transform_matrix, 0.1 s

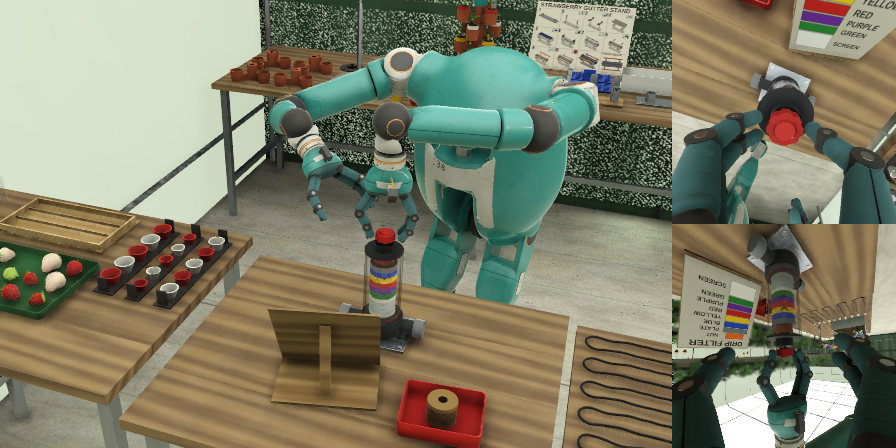R 547 -42 247, 27 81 -52, -95 31 -1, 109, tips 0 -64 146, 12 63 146, -12 62 146. L 589 87 249, 1 0 -100, 59 -81 1, 46, tips 0 32 145, 12 -31 147, -12 -31 146. Base. Camera 1661 782 975, -69 -53 -49, -61 79 1
right matrix: -0.152 -0.952 0.266 0.547 -0.497 0.306 0.812 -0.042 -0.854 -0.009 -0.520 0.247; gripper: 0.109; thumb: 0.000 -0.064 0.146; index: 0.012 0.063 0.146; middle: -0.012 0.062 0.146
left matrix: 0.805 0.593 0.008 0.589 0.593 -0.805 -0.003 0.087 0.004 0.007 -1.000 0.249; gripper: 0.046; thumb: 0.000 0.032 0.145; index: 0.012 -0.031 0.147; middle: -0.012 -0.031 0.146
base: 0.000 0.000 0.000

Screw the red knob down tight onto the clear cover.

right gripper: 0.110; thumb: 0.000 -0.063 0.146
left matrix: 0.408 0.913 0.009 0.588 0.913 -0.408 0.002 0.087 0.005 0.007 -1.000 0.249; gripper: 0.047; middle: -0.012 -0.030 0.146
